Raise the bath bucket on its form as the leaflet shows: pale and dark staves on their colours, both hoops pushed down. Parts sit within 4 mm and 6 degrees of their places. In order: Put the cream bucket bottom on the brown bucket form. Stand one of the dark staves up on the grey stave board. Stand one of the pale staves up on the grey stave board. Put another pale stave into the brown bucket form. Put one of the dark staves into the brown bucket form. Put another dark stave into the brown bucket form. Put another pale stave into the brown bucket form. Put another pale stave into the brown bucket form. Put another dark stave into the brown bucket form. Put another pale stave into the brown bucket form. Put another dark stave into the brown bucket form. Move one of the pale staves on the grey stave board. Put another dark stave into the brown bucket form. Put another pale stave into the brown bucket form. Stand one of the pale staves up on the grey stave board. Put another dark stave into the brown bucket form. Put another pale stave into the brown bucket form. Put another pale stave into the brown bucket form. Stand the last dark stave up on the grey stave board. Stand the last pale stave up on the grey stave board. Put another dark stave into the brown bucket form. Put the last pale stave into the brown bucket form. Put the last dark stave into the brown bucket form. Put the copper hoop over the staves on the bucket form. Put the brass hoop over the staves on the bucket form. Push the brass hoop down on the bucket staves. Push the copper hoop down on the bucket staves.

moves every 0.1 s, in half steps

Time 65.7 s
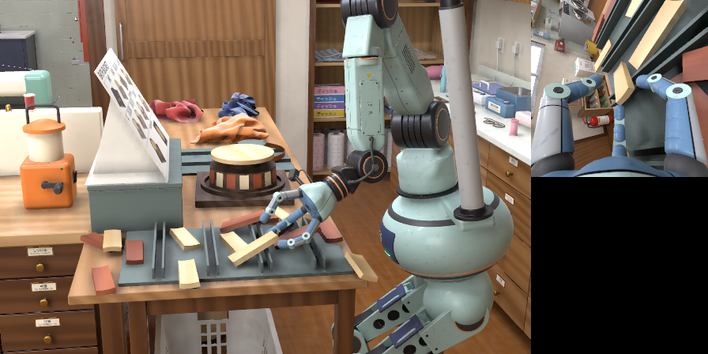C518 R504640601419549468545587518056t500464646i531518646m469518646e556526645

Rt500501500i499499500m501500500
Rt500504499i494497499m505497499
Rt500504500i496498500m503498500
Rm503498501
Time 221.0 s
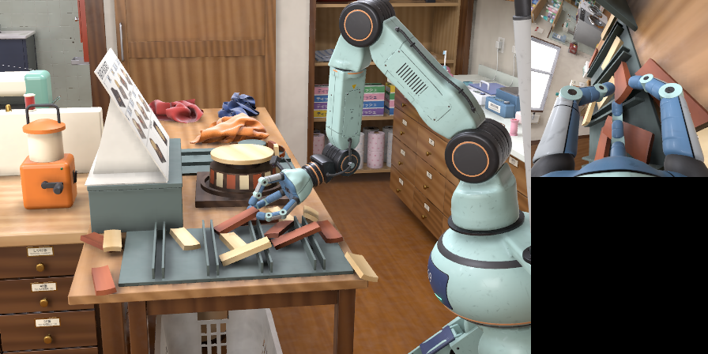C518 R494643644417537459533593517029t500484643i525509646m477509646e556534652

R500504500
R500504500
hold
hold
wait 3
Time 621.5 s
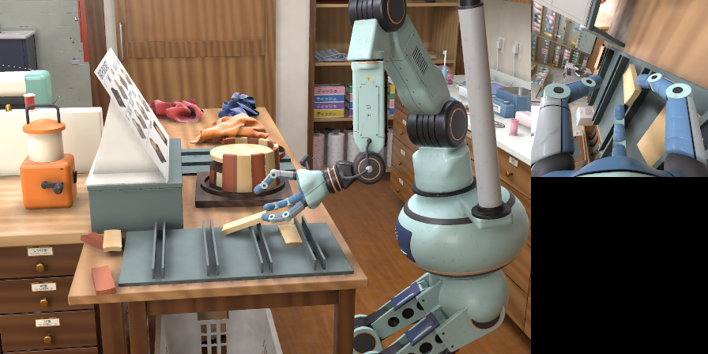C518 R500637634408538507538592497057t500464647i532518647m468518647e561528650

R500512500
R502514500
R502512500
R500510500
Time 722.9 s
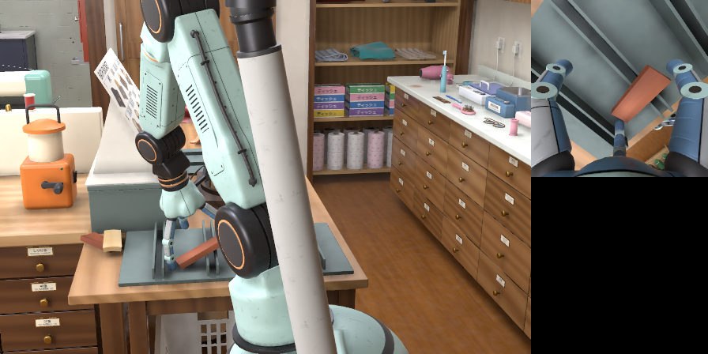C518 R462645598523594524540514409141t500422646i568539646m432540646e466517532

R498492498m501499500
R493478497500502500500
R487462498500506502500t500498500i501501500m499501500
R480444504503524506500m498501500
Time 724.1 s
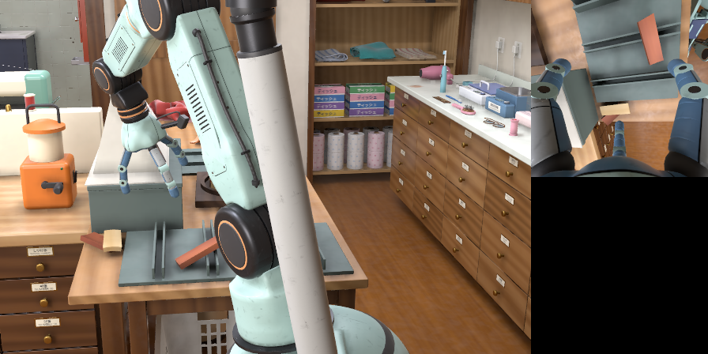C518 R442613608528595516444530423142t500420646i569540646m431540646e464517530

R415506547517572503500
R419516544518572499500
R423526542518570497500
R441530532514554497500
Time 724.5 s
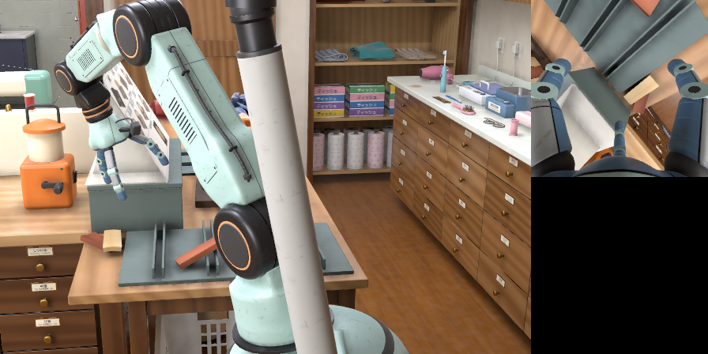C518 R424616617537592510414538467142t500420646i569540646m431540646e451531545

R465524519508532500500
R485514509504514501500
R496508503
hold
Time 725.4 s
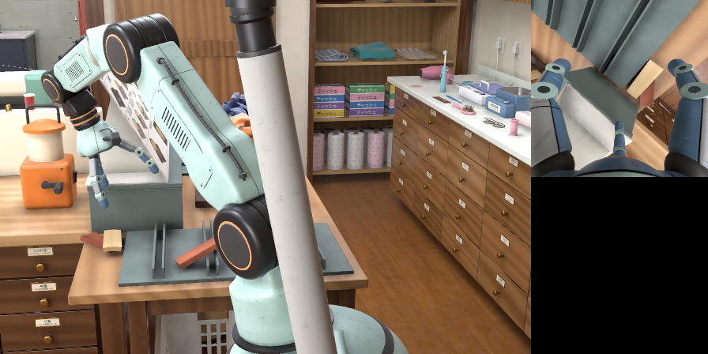C518 R420621620538592509410539481142t500420646i569540646m431540646e447536549

R496536501499500496500
R496546501499500494500
R498550500
R496550501499500496500
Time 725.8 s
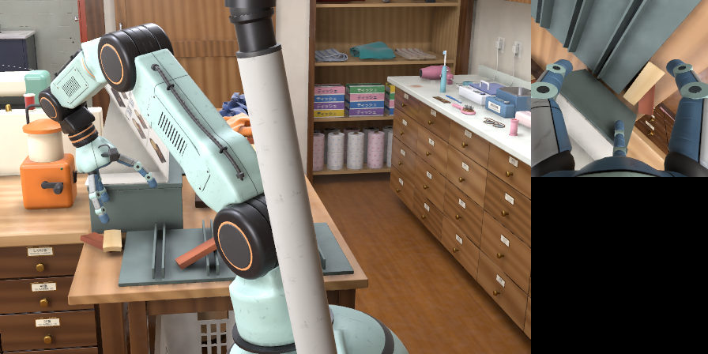C518 R419630620541591508411542481140t500422646i568539646m432539646e444541552

R496548501499500494500
R496548501
R496544501499500496500
R498538500
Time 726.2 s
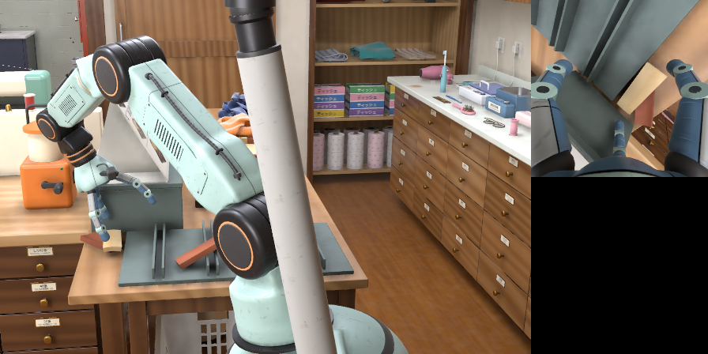C518 R418640620545589507413545481140t500422646i568539646m432539646e440547555

R498526500
R500516500
hold
hold
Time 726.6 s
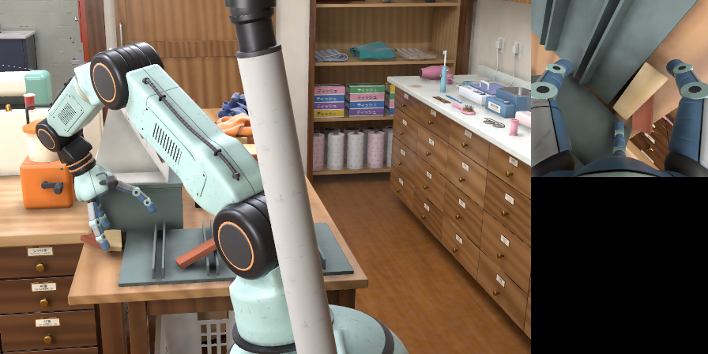C518 R418644620545589507413545481140t500422646i568539646m432539646e439549556

R500500500
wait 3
R500502500
R500506500
R500508500
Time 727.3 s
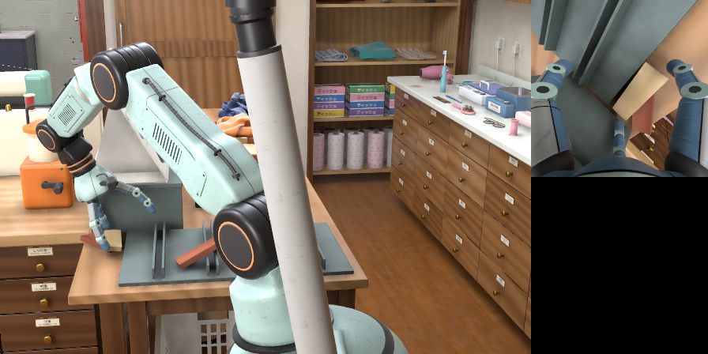C518 R418645620545589507413545481140t500422646i568539646m432539646e439549556

R500506500
R502506500
R502506500
R500506500
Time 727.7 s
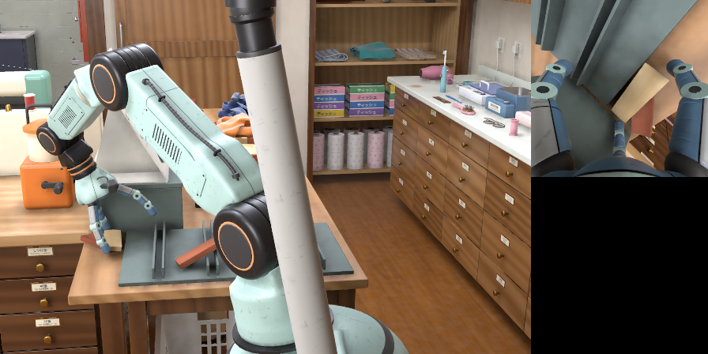C518 R418646620545589507413545481140t500422646i568539646m432539646e439550556

hold
R500504500
R500504500
hold
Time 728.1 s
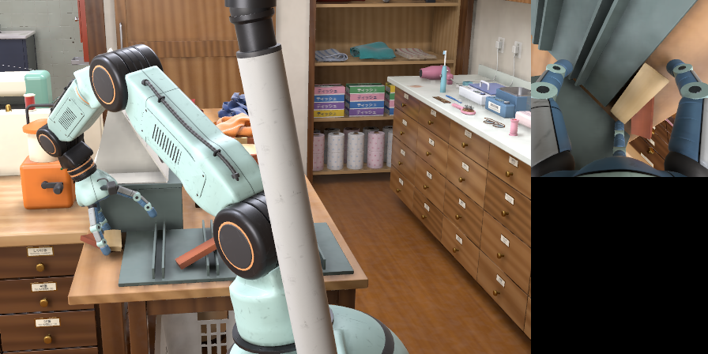C518 R418647620545589507413545481140t500422646i568539646m432539646e439550556

hold
hold
Rt500512500i489494500m511494500
hold
Rt500510500i491495500m510495500
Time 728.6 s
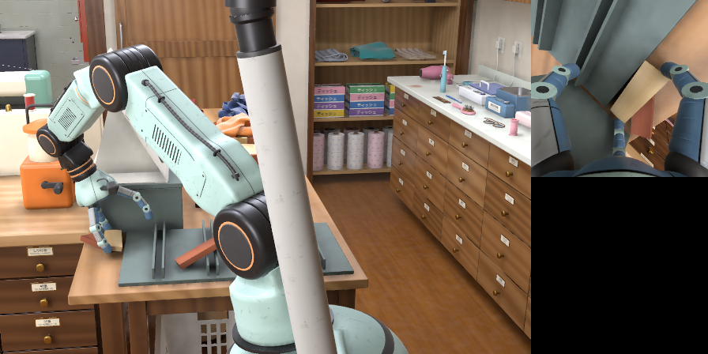C518 R418647620545589507413545481122t500433646i561534646m438534646e439550556

Rt500496501i498500501m502500501
Rt500498502i493497503m507498503
Rt500504502i487494503m513494503
hold
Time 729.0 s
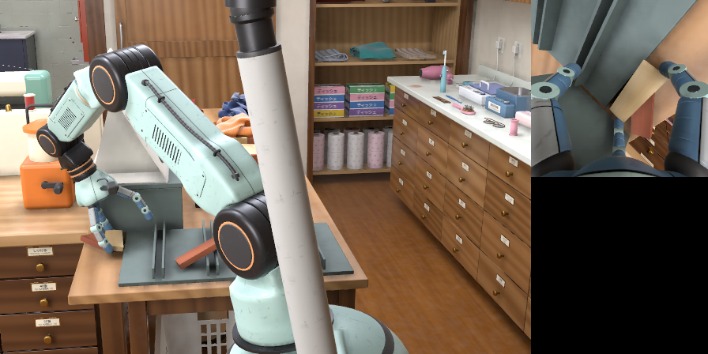C518 R418647620545589507413545481120t500434648i561532647m439532647e439550556

Ri487495502m513495502
hold
hold
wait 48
R500494500
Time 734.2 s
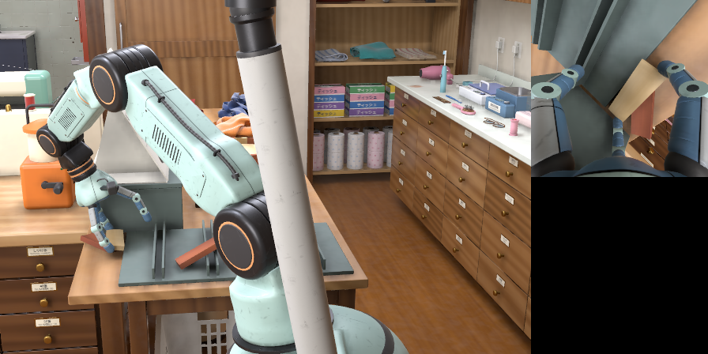C518 R418647620545589507413545481117t500437649i561530648m439531648e439550556

R500484500
R502468500
R507456497500504500500
R529452482500518500500
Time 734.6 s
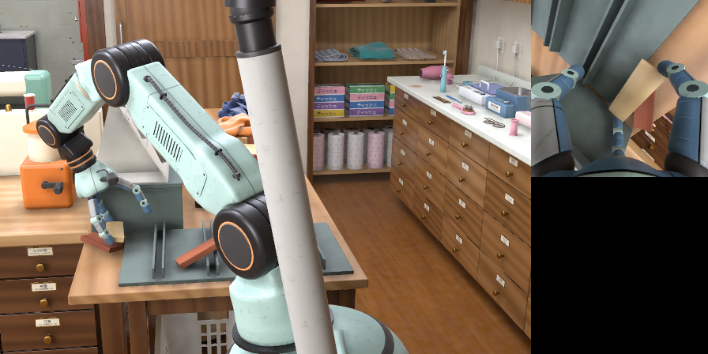C518 R419641620545589507413545482117t500437649i561530648m439531648e440547555

R554450465500532498500
R572452453500540498500
R584454451502546498500
R591464464502550498500
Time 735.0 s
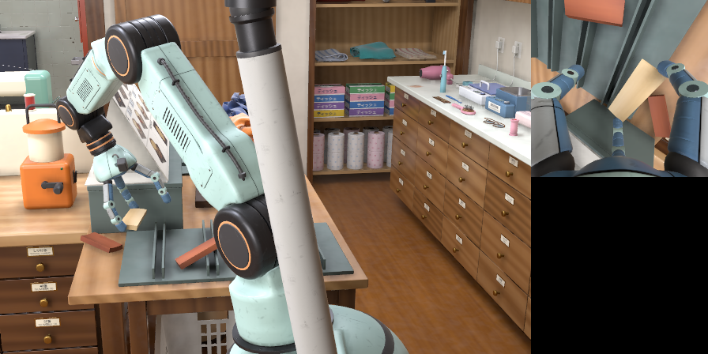C518 R433631611546589495411546507117t500437649i561530648m439531648e449535550

R598476481499550496500
R606488500499550496500
R607498516499548496500
R594510533499548496500
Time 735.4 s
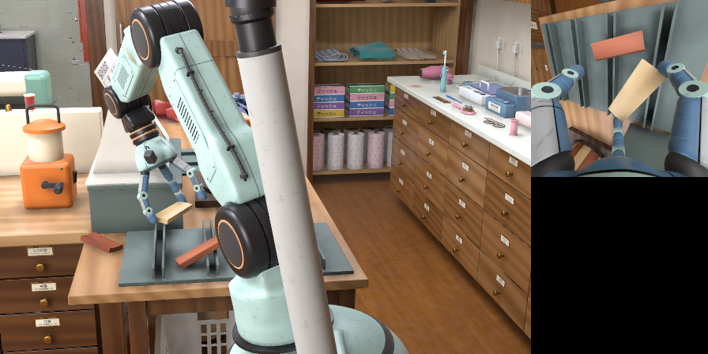C518 R455627609542588479421547539117t500437649i561530648m439531648e459530552

R577524548500548498500
R554540569500548498500
R534550579499546496500
R519548564499534496500
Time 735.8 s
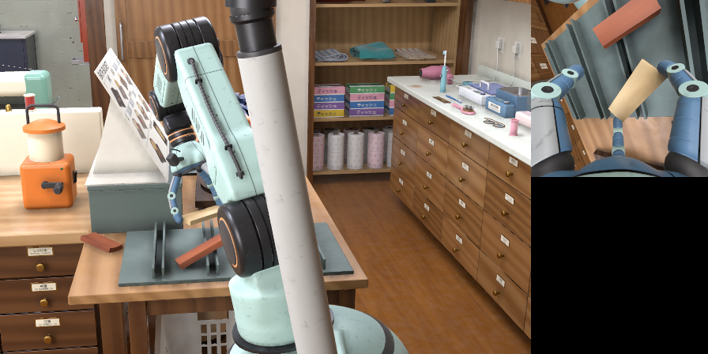C518 R468635622534587464441549564117t500437649i561530648m439531648e465541569

R510536541502520498500
R503522518502508500500
R501512504
R500506500
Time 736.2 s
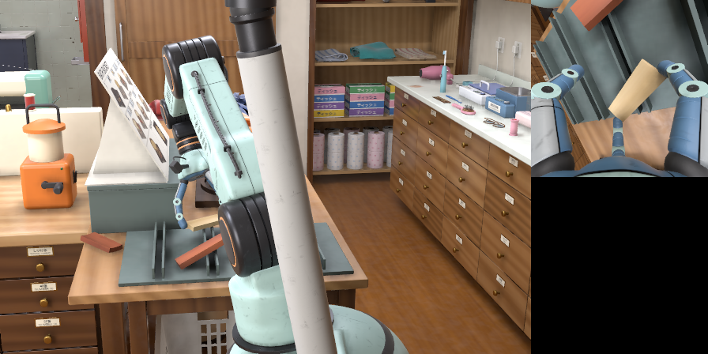C518 R469641628531587461447550569117t500437649i561530648m439531648e466548575

hold
hold
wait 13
R498502500
R496506501
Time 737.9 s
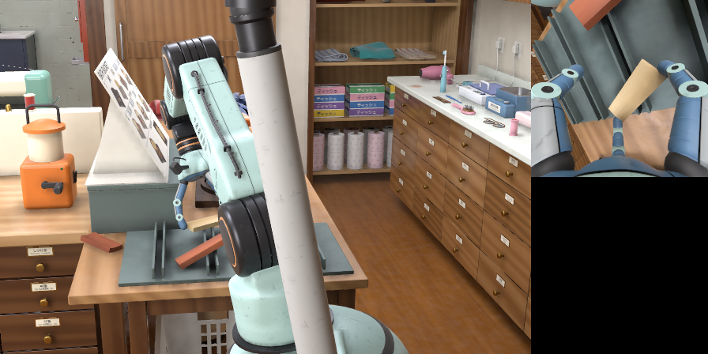C518 R469641628531587461447550569117t500437649i561530648m439531648e466548575

R496508501
R498508500
R500508500
R500500500
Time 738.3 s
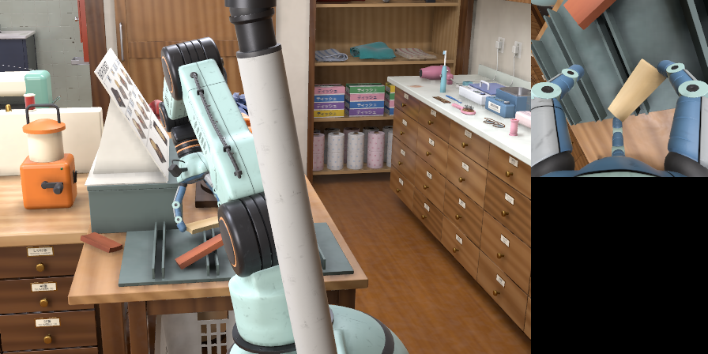C518 R468642628531587462447549569117t500437649i561530648m439530648e465549576

hold
hold
hold
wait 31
R500492500
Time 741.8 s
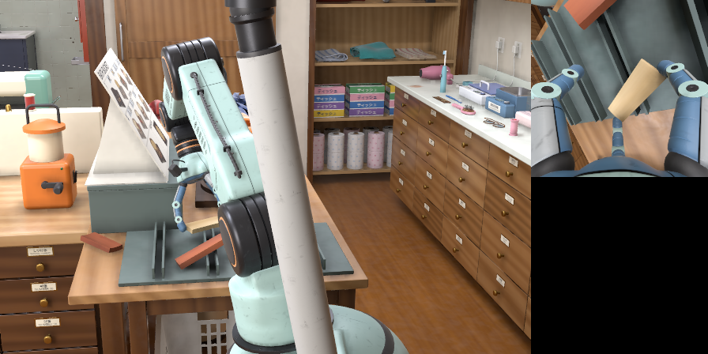C518 R468642628531587461447550569116t500437649i560530648m439530648e465549576

R500484498
R500472498500502500500
R499464496502506500500
R495472485503518493500
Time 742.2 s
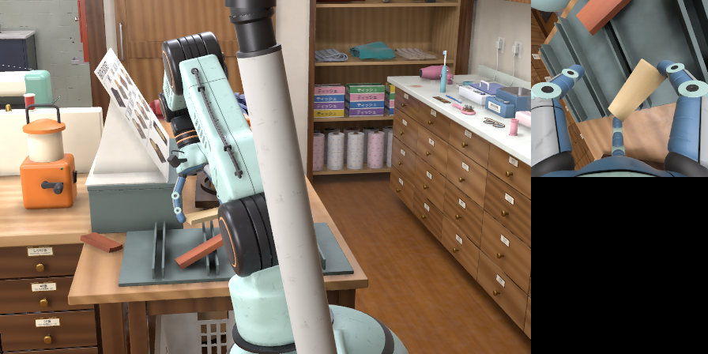C518 R468636627530587461450549571116t500437649i560530648m439530648e466546574

R488488472506534489500
R482504461507548484500
R479512453506558480500
R479516453504560479500
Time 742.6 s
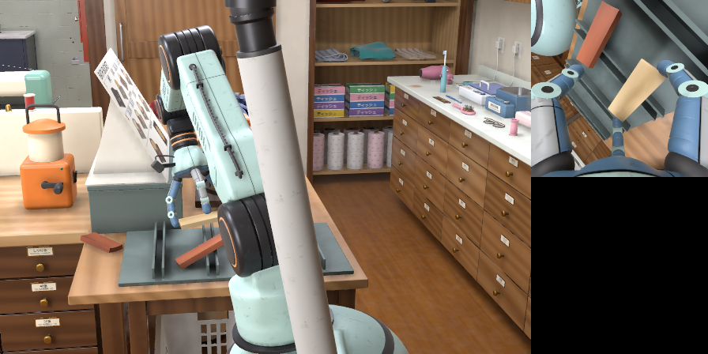C518 R464637618526585455486550586116t500437649i560530648m439530648e465543571

R481516457502556481500
R488516468501540485500
R492516481500524492500
R494514491
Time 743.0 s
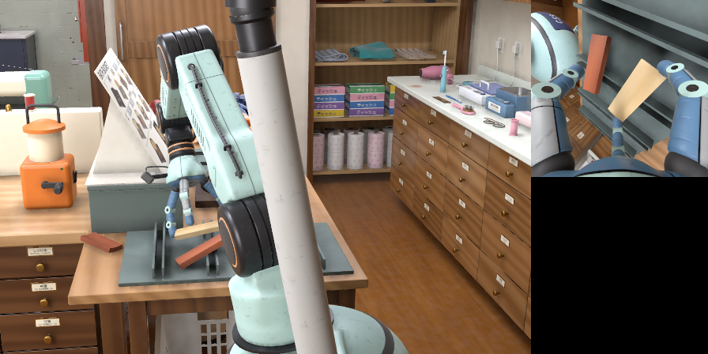C518 R461640612521584449514549586116t500437649i560530648m439530648e464543570

R500508498
R500504500500500500500
hold
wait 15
R500504502
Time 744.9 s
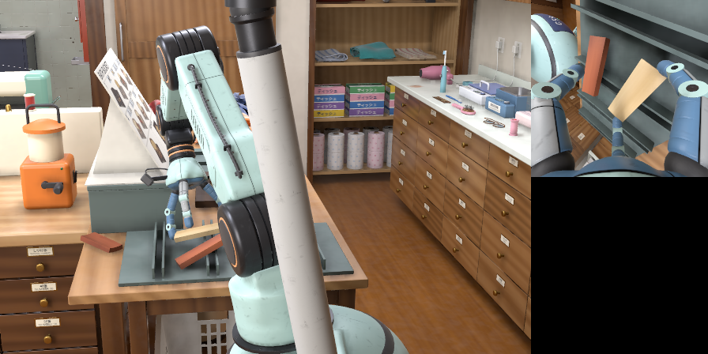C518 R461641612521584449514549586116t500437649i560530648m439530648e464544571

R500508502
R500510500
R498508500
R498508500
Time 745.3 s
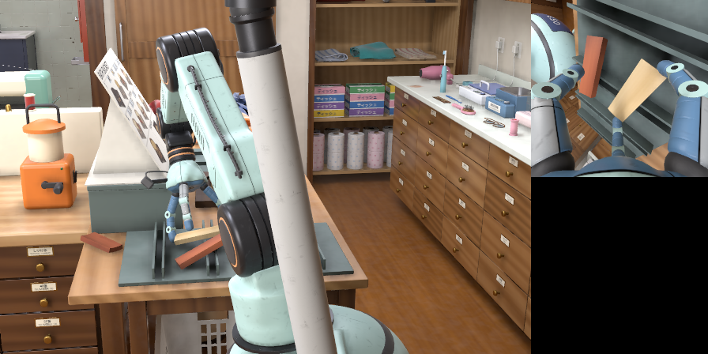C518 R461643612521583449514549586116t500437649i560530648m439530648e464545571

R500506500
R500500500
hold
hold
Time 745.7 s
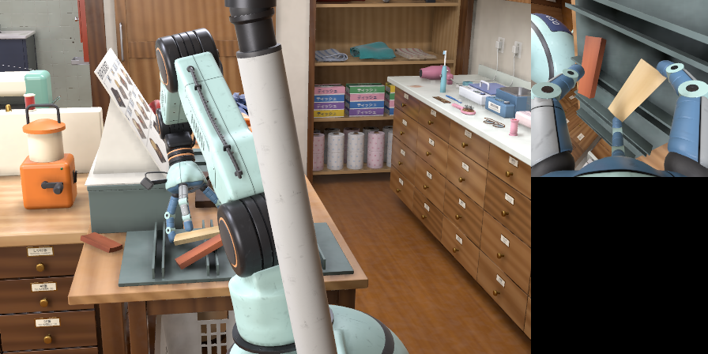C518 R461643612521584449514549586116t500437649i560530648m439530648e464545571

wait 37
Ri488497502m512497502
Rt500499500i491498502m510498502
Rt500493499i498503501m503502501
Rt500487498i505507499m495507499
Rt500487498i507508499m494508499
Ri507508498m494508498
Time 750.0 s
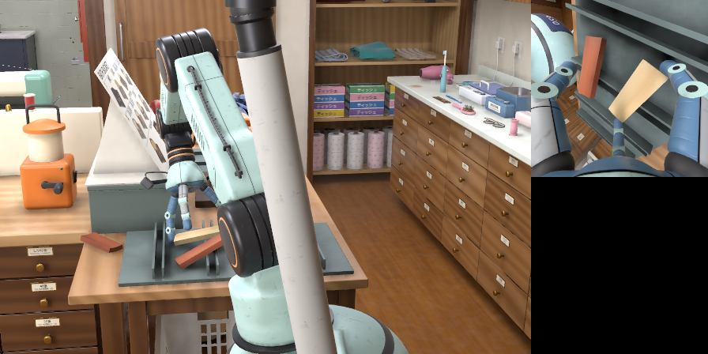C518 R461643612521584449514549586133t500424647i563533648m434537647e464545571

Ri507508497m497504499
Ri507509497m499501500
Ri508509497
Ri508509496
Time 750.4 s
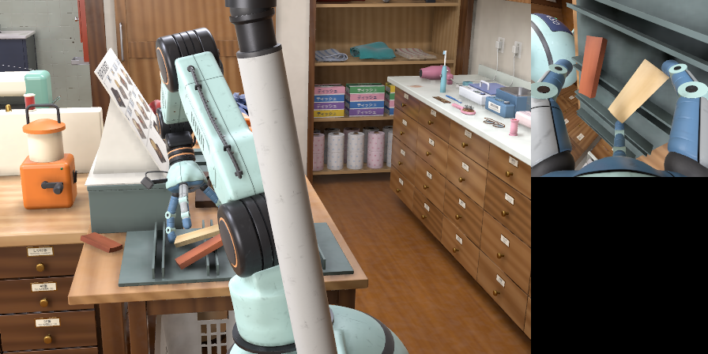C518 R461643612521584449514549586137t500422647i564535648m432539647e464544571

Ri508510496
Ri509510496
Ri509510496
Ri509510495
Ri509511495
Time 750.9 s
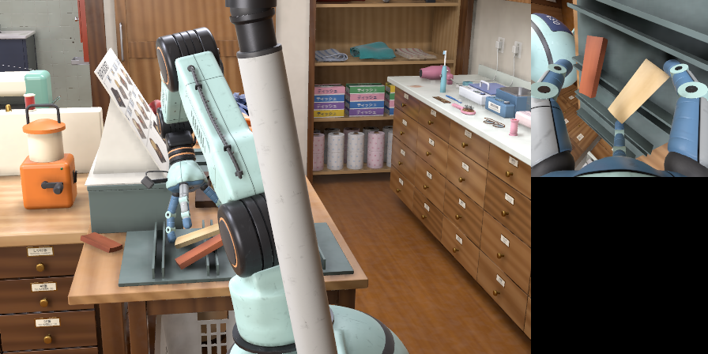C518 R461643612521584449514549586138t500422647i566537648m433539647e464544571

R498500502i510511495
R498496502i510511495
R494486499
R489470496500502500500t500499500i505505497m499501500
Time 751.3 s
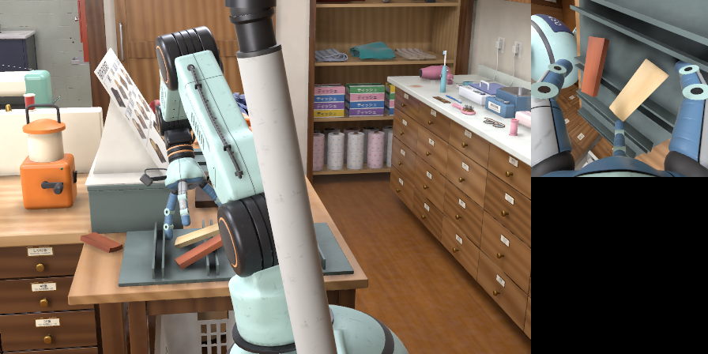C518 R460640612521584449514549586142t500422647i572548644m432539647e464544571

R483452475506508501500i500499500
R477438447513516506500t500499500i502496500
R461438434518522509500i502494500
R442446442520526508500i498494502
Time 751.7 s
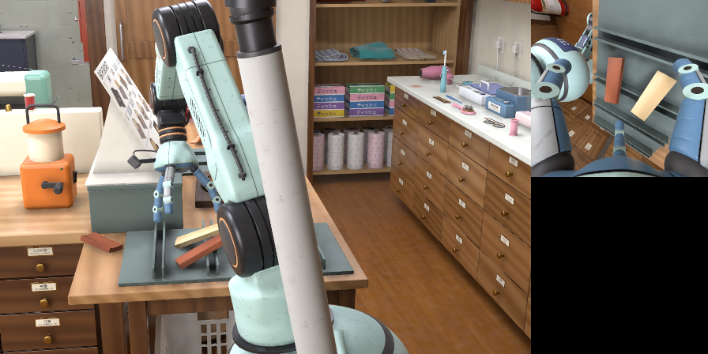C518 R453628601512589457524540589142t500420646i572544644m431540647e465531558

R417466463520528506500i497496502
R393486484522530506500i497497502
R380500501523530504500
R380510511523528504500
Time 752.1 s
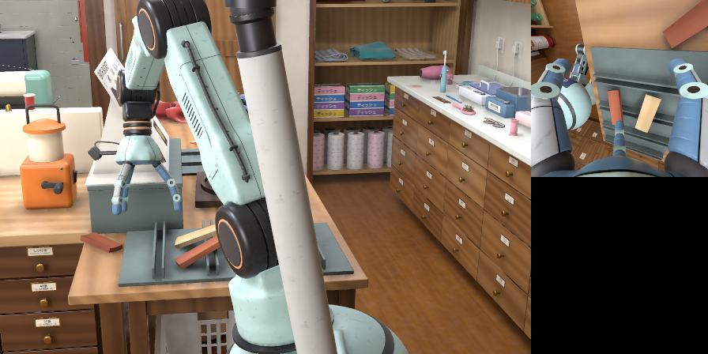C518 R427627600501596473544524586142t500420647i569540647m431540647e459526546

R390526523523528504500
R402542540525528503500
R408554549525528501500
R410558550524528499500
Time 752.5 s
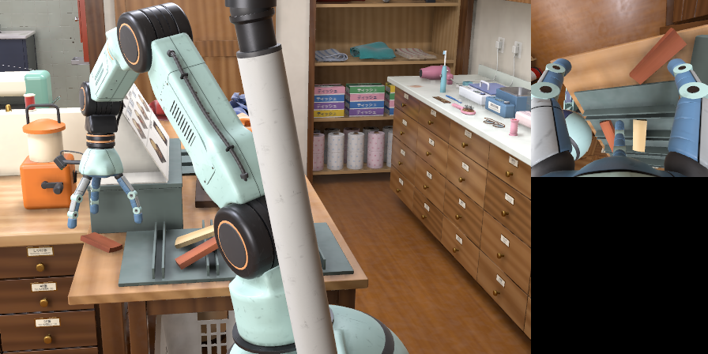C518 R409635608498599488560511579142t500420647i569540647m431540647e453532549

R423552544520524498500
R447540531514516499500
R473526518508508500500
R491516506
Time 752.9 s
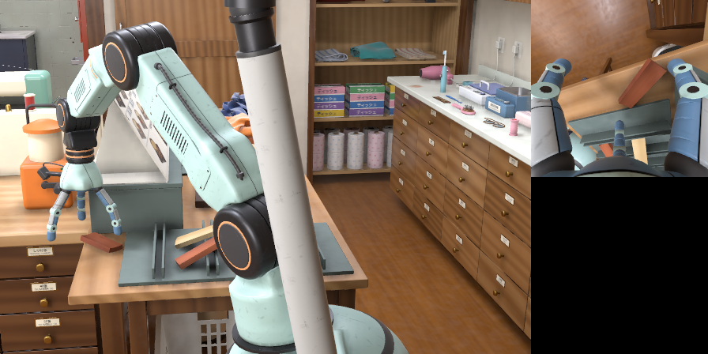C518 R399643614498600497568504573142t500420647i569540647m431540647e446540553

R498506502502500502500
hold
hold
R500502500
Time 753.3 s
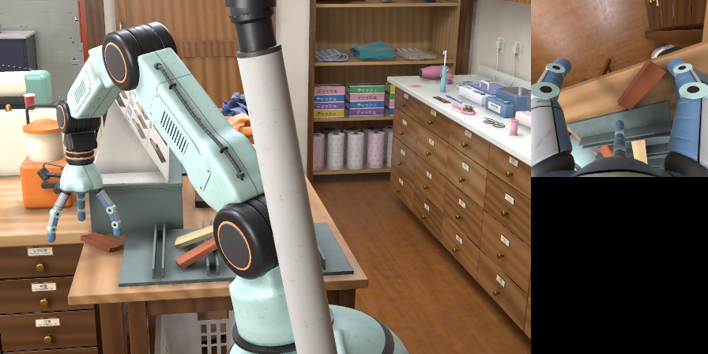C518 R399643614498600497568504573142t500420647i569540647m431540647e445540553

R500504500
R500508500
R500510502
R500512502
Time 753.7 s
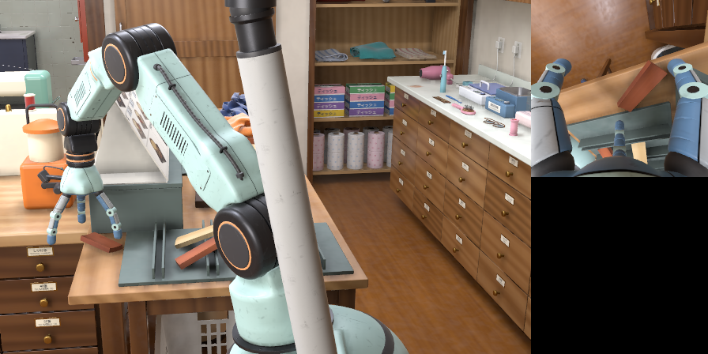C518 R399645614498600497568504574142t500420647i569540647m431540647e445541553

R500512502
R500512500
R500512500
R500512500
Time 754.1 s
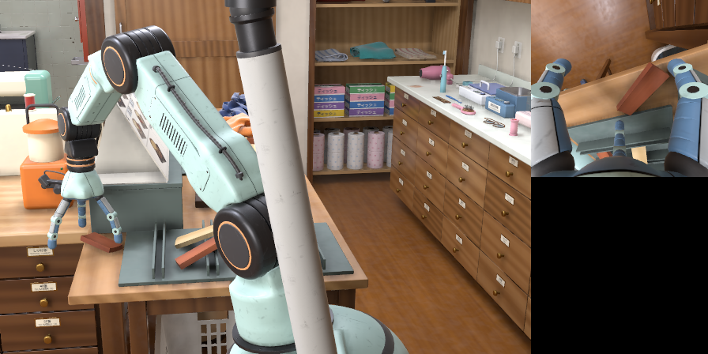C518 R399648614498600497568504573142t500420647i569540647m431540647e445542554

R500512502
R500510500
R500510500
R500510500
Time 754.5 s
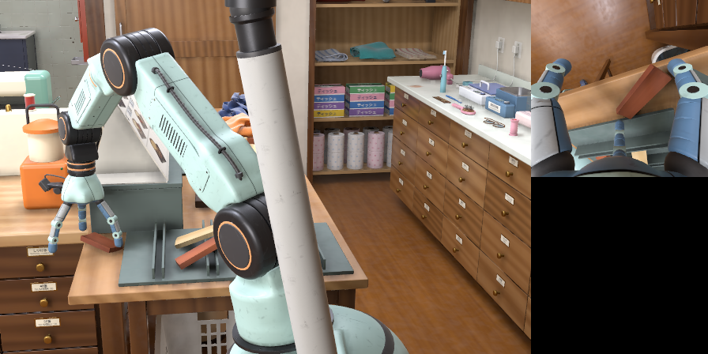C518 R399650614498600497568504573142t500420647i569540647m431540647e444543555

R500512500
R500510500
R500508500
R500506500
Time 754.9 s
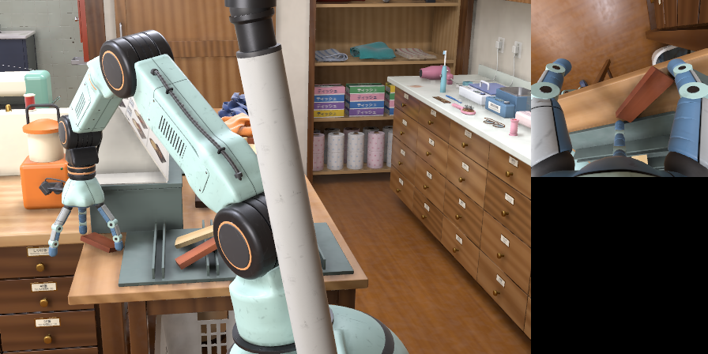C518 R399652614498600497568504573142t500420647i569540647m431540647e444544555

R500506500
R500506500
R500506500
R500506500
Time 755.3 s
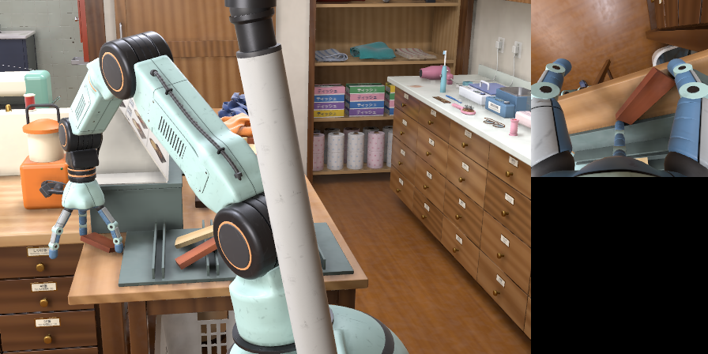C518 R399653614498600497568504573142t500420647i569540647m431540647e443544556

R500506500
R500506500
R500506500
R500500500
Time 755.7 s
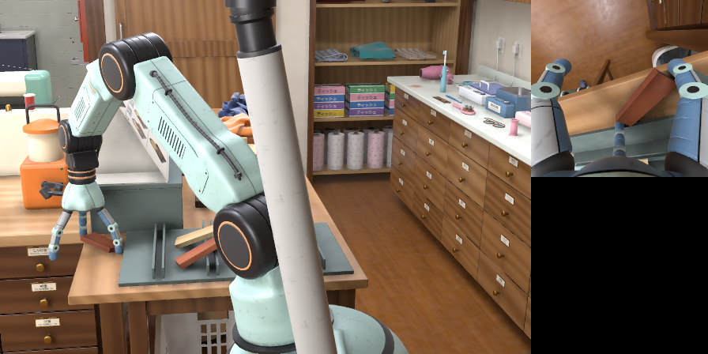C518 R399654614498600497568503573142t500420647i569540647m431540647e443545556

hold
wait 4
Rm500499500
R500498500t500506500i495497500m505497500
Rt500512500i490494500m510494500
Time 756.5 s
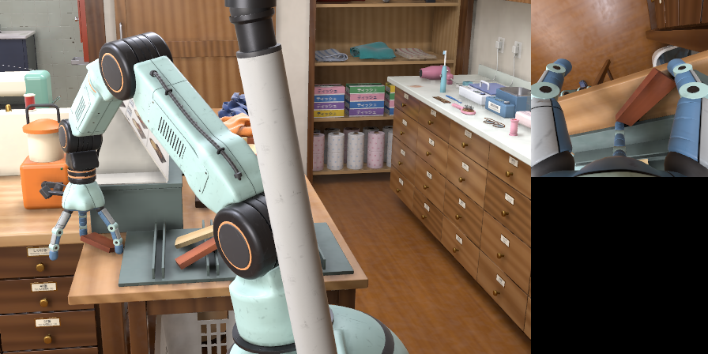C518 R399654614498600497568503574140t500422647i568539647m432539647e443545556

R500500500t500511500i490494500m510494500
Rt500508500i492495500m504498500
Rt500496501i498500501m502499501
Rt500498501i493498502m508497502
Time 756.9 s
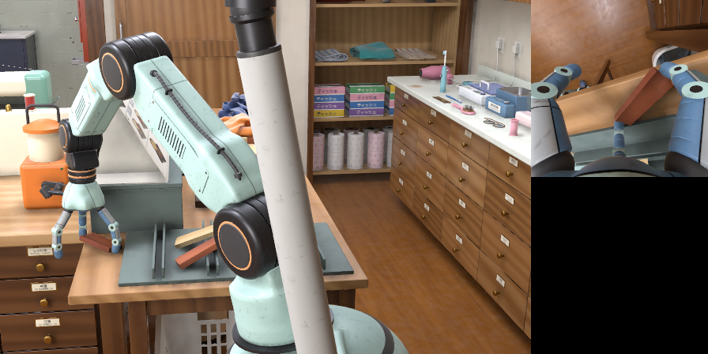C518 R399654614498600497568504574123t500432647i561534646m437535646e443545556

Rt500503502i488495503m514493503
Rt500507501i486493502m515492502
Rt500505501m514493502
hold
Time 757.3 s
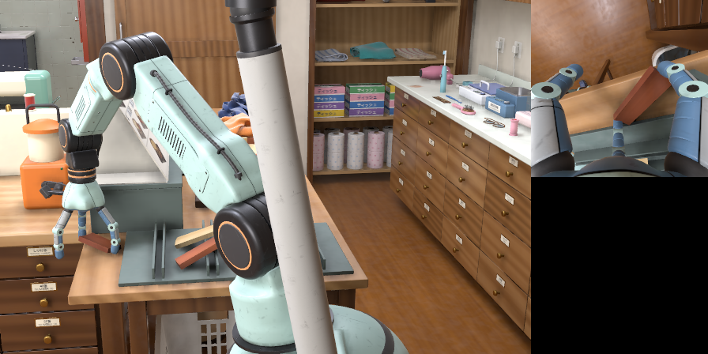C518 R399654614498600497568503574118t500436649i560530648m439532647e443545556

hold
hold
hold
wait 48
R500494500
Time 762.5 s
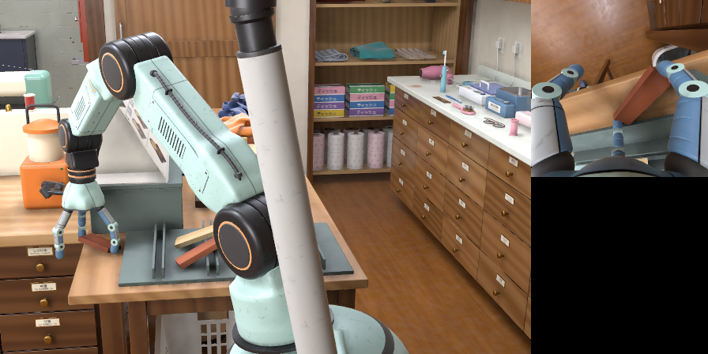C518 R399654614498600497568503574117t500436649i560530648m439531647e443545556

R500486500
R502472500
R506460497500506500500m514497502
R528456484500522498500
